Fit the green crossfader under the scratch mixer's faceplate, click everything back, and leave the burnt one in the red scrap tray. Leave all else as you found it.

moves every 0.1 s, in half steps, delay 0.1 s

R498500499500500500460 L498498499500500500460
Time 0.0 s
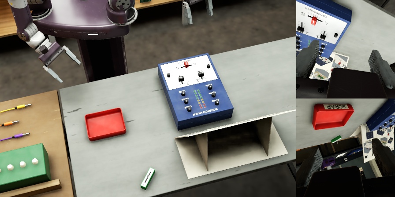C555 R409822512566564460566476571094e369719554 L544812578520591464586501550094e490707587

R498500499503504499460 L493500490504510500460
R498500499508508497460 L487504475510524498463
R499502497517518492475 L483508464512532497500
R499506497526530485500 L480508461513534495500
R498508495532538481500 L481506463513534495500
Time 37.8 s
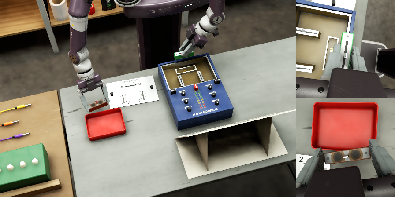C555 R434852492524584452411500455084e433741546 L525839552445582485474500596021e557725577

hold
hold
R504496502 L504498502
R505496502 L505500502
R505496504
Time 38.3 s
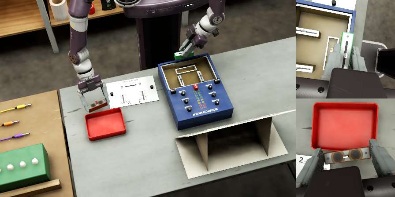C555 R434852492524584452411500455084e433741546 L525839552445582485474500597021e557725576

hold
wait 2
R508500486 L503506493
R518506469 L507520484
R529522449 L510538472498498499500
R534538438498500499500 L510550467
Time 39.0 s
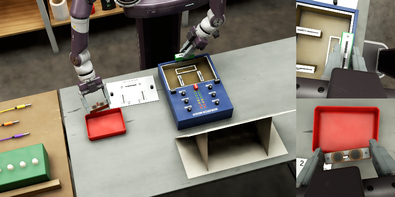C555 R436853487525584452411500455084e436745542 L526843549445582485474500597021e558730572

R525552454 L508546477
R513558481 L506534492
R503542497 L501516503498498499500
R501520503 L500502504
R502506505
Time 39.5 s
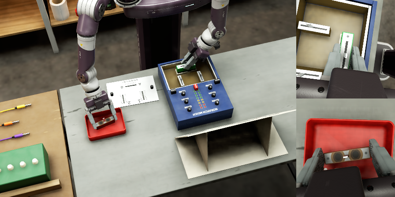C555 R441866478525584452411501455084e438756537 L527852545445582484473501596021e559737568

hold
hold
hold
R503502503501500498514
hold
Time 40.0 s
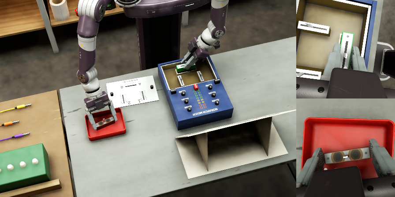C555 R441867478524584451411499455084e438757537 L527852545445582484473501596021e559737568

hold
hold
R500494504
R498472510 L503500503502500501500
R495448515 L504504502502502501500
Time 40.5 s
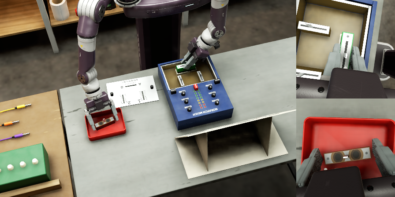C555 R441867478525584451411500455094e438757537 L527852545445582484473501596021e559737568

R493436521 L504506502
R492438529 L501506503
R498460554500502500500 L501506503
R509486578500506500460 L501510503
R513504595502510501460 L501512503
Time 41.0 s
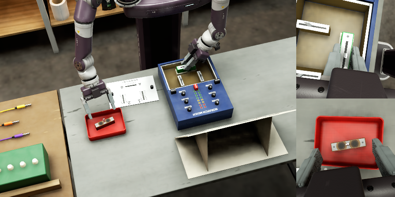C555 R439854486524583451410500455094e437743543 L528854545445582485473500596021e559739566

R514510602503512499460 L501512503
R514514602501514498479 L501510503
R512514601500516500500e490500522 L501508503
R513516600502514501500e488506517 L501506503
R511520590502514501500e484516512
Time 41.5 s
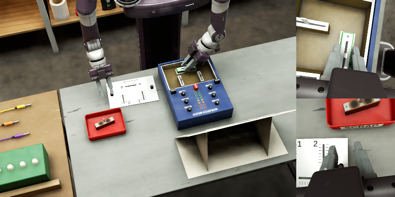C555 R442856512518583448406500467032e436740551 L528857545445582485473500596021e559741565

R508524560
R506522531500504500500
R505514513
R502504505
hold
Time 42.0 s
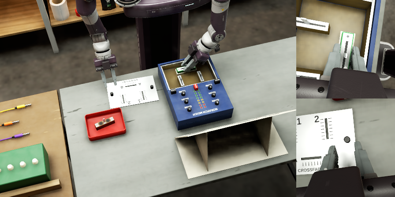C555 R444862526515583447404500474032e432745552 L528857545445582485473500596021e559742565

hold
R503504493500502500500
R505514485500504500500
R505524474500506500500
R506532467499508502500
R506526472499506502500
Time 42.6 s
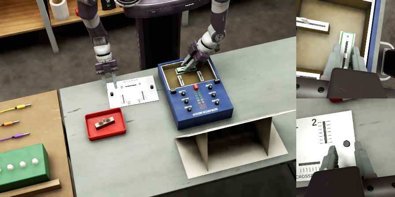C555 R444867521513584447403500477032e435751547 L528857545445582485473500596021e559742565

R504514482499504502500
R501506492
R502502496500502500500
hold
R502498501
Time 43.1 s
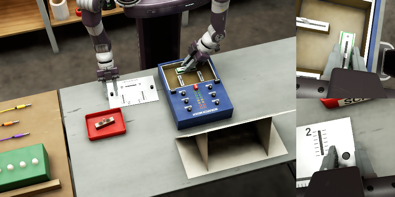C555 R445870517511584446402500480032e437753545 L528857545445582485473500596021e559742565

hold
hold
R502498501500500500467 L501506503500500500522
hold
hold
hold
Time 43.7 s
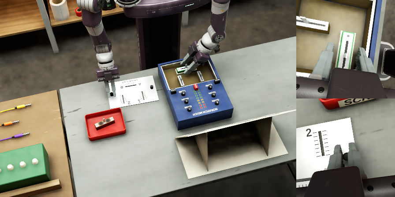C555 R445870517511584446402500480013e437753545 L528858544445582485473500596043e559742565

R501494503 L505484504
R501490503 L511460505
R501480503 L518442508
R502468505 L524436510
R501454503 L532440512500496500504
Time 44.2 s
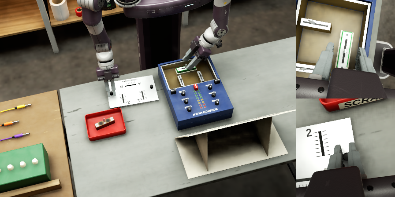C555 R445867517510584446402499480013e438749546 L531847546445582484473500596043e562732571

R501440503 L541446516500486500500
R504424502 L554460522502474501500
R507406503 L568480525502466501500
R526406505 L575492529500464500500
R555420509498498499500 L576496531500462500500
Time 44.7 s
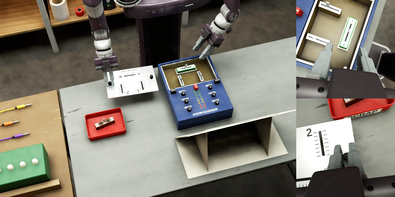C555 R446848517510584446402499480013e441733554 L544838550449582474454500589047e569724579

R584446513499496497500 L576496531500462500500e551494529
R600474516501496498500 L577496529500462500500e550494531
R608494519501496498500 L577496529501462498500e547494536
R611500520502494496500 L577498529501462498500e545494537
R609498520 L577496529499462497500
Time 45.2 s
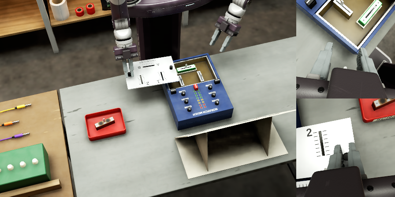C555 R473839521511584447403499478013e467722560 L567837559463582456423500564047e585722590

R609498520502494496500 L578496532499462497500
R608498519 L578496532501462498500
R605502520500494496500 L578496532500462500500
R594508520 L576496531500462500500
R578514517 L574496530501462498500
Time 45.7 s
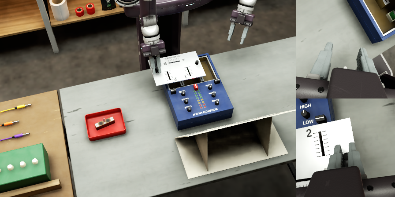C555 R499840526513584447403499475013e486723563 L586836566479581446407500537047e594721600

R555516513501498498500 L562496527501468498500
R533512510 L542496519501478498500
R515506506 L524496510501486498500
R504502502
L498498504
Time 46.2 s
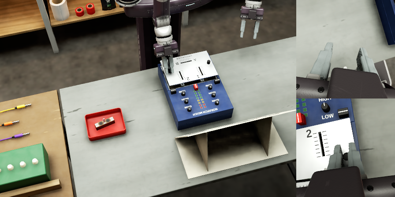C555 R510844528514584447403499474013e497727565 L599836571491582443401501516047e599720608

hold
R498496504502500496500
hold
hold
R499496502499500497500
hold
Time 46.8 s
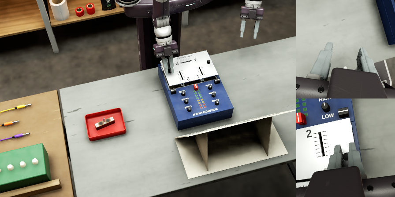C555 R510844528514584448403500474013e497727565 L599836572492582443401501516047e599720608

hold
hold
hold
R497498503 L495498502
hold
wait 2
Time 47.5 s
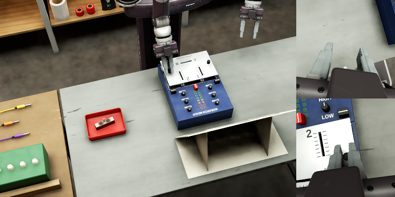C555 R510844528514584447403500474013e497727565 L599836572492582443401501516047e598720608

R499500502500502496500
R499504502499504493500
R499504502
R499502502
R499502502
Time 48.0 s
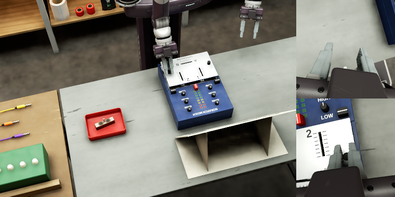C555 R510845528515583447403502476013e498728564 L599836572492582443401501516047e598720608

R499502502
R499506502
R499512502
R497514503
R497512503
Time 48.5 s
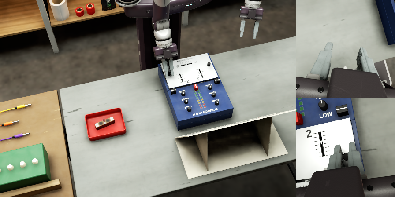C555 R510848528515583447403502476013e499731563 L599836572492582443401501516047e598720608

hold
hold
hold
R499500502
R499502502
R498504504
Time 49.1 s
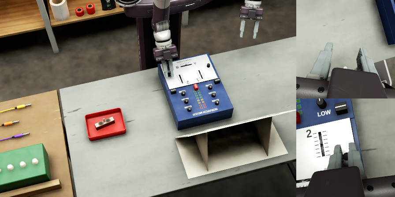C555 R510850528515583447403502476013e499733562 L599836572492582443401501516047e598720608

R498506504
R498508504
R498510504
hold
hold
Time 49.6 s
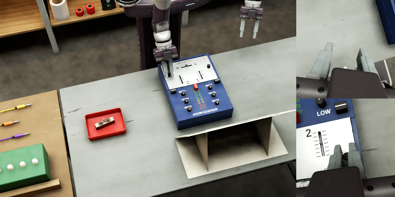C555 R510851528516583446403502476013e500734561 L599836572492582443401501516047e599720608

R498504504
R498498504
R498494504
R499490502
R497488501
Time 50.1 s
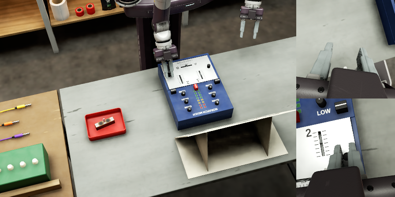C555 R510850528515583447403502475013e500733562 L599836571492582443401501516047e598720608

hold
R499496502
hold
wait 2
R498498504505500498500
R498500504507500499500
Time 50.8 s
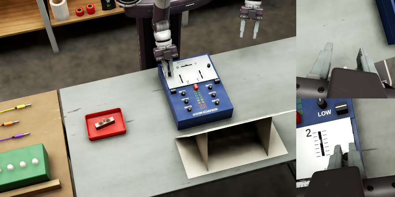C555 R510850528515583447403502475013e499732562 L599836572492582443401501516047e598720608

R497500501
R497502501
R498504504501500498500
R498506504
R499506502
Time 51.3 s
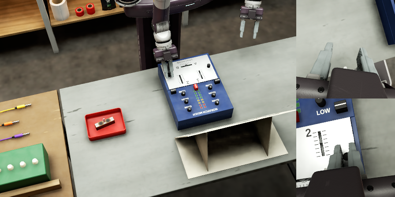C555 R510851528515585449403503476013e499733561 L599836572492582443401501516047e598720608

R499504502
hold
hold
hold
R497506501500500500519
hold
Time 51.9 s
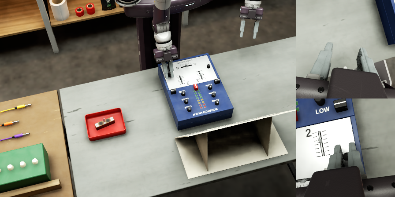C555 R510852528515585449403502476013e500734561 L599836572492582443401501516047e598720608

hold
hold
R497494503
R494472508
R497456497500498500503
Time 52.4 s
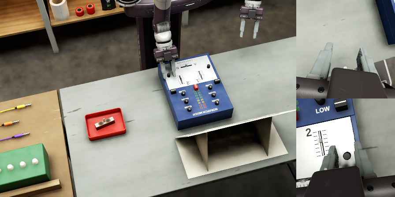C555 R510851528514585449403502476032e500733561 L599836572492582443401501516047e598720608

R505460469498498499500
R509476445496498500500
R511488431494498499500
R510496437492500499500
R506498457494500499500 L498498499
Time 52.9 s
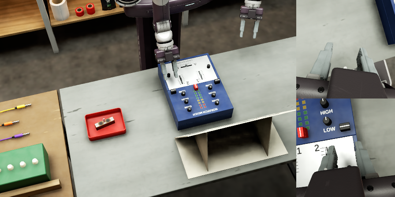C555 R512843516516583447403501474035e495728560 L599836572492582443401501516047e598720608

R501498478
hold
R499498502
R499498502
hold
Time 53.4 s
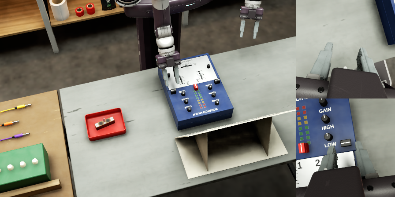C555 R513843512515582445403501474035e495729559 L599836572492582443401501516047e598720608

R501506494
R503520484
R503528477
R503526477
R503518484
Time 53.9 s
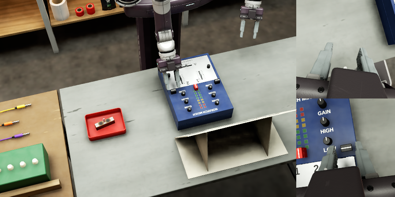C555 R514847509515582445403501474035e496733556 L599836571492582443401501516047e598720608

R501510492
R499504497
R498500499
hold
hold
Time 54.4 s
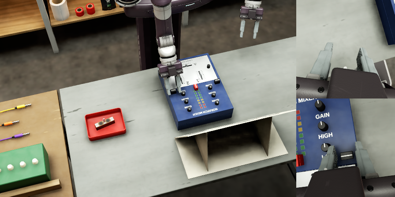C555 R515850506515582445403501474035e497736554 L599836572492582443401501516047e598720608

R499498502500500500465
hold
hold
hold
R497492501
R497480501
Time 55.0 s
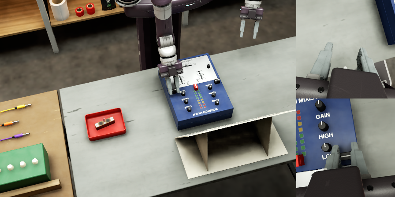C555 R515850506515582445403501474021e497736554 L599836571492582443401501516047e598720608

R503466512
R514458532
R526466555
R535486574
R534504567
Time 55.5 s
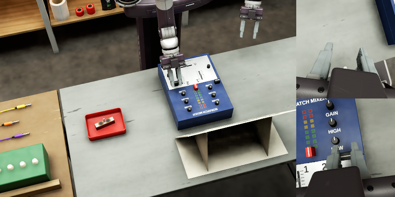C555 R518842512515582445403501474021e498729561 L599836571492582443401501516047e598720608

R522518545500498500500
R508518521
R501508507
hold
hold
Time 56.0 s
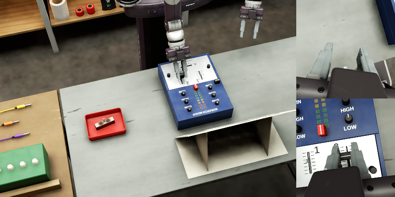C555 R524845522516582445404501474021e505730566 L599836571492582443401501516047e598720608

hold
R499502502
R499504502
R499504502
R499504502
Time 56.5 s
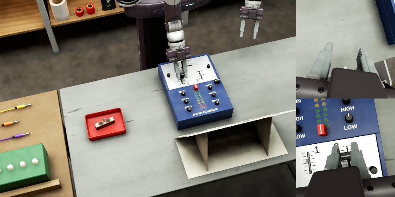C555 R524846523516582445404501474021e505731565 L599836571492582443401501516047e598720608

R497508501
R497510501
R497514501
R499516502
R499512502
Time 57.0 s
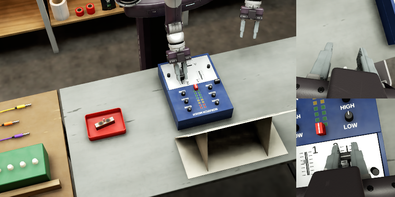C555 R524849522516582445404501474021e507735564 L599836571492582443401501516047e598720608

R497510503
hold
hold
hold
hold
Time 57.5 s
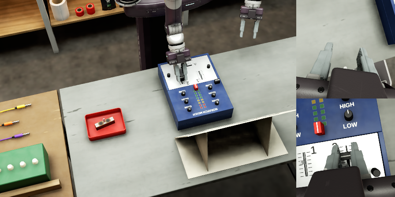C555 R524850522516582444404501474021e507735564 L599836572492582443401501516047e598720608

R498506504
R498502504502500501515
hold
R498500504
hold
hold
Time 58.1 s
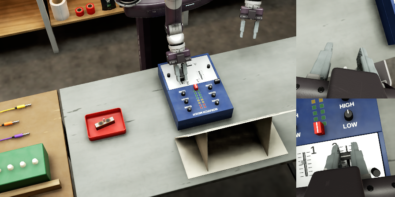C555 R524850522515582445404500474021e507735564 L599836571492582443401501516047e598720608

hold
hold
hold
R497496503
R495476507
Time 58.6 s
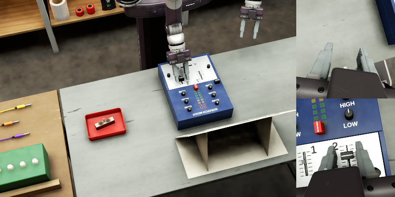C555 R524850523515582445404500474036e507735564 L599836571492582443401501516047e598720608

R501456512
R533460510
R567476506498500499500
R595490502
R607498501498500499500
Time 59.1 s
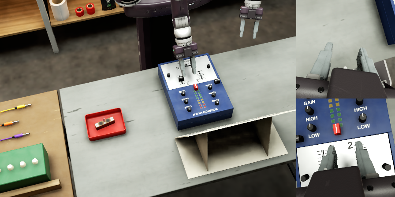C555 R534843524515582444403500474036e509729569 L598836572492582443401501516047e598720608

R606500503496500498500
R597500503
R571498503
R543498501
R520498500
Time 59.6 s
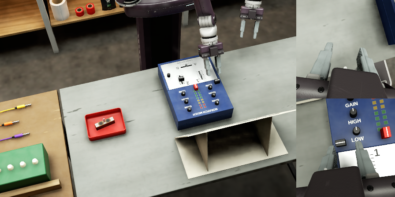C555 R559843525515581443403500474036e522735574 L599836571492582443401501516047e598720608

hold
hold
hold
R500512489498500499500
R503526477
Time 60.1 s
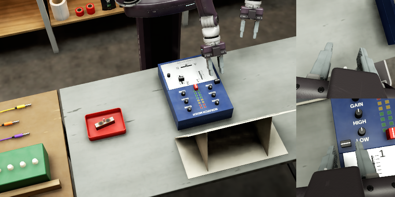C555 R561843524516581443403501474036e523735575 L599836571492582443401501516047e598720608

R504530476
R503524479
R501516487
R501506494
hold
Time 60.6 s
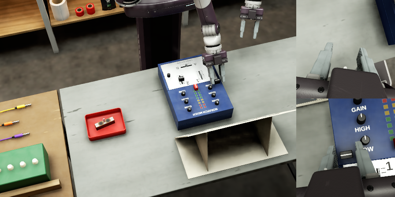C555 R562850519516580443403500474036e525743570 L599836571492582443401501516047e598720608

hold
hold
R497500501500502500464
hold
hold
hold
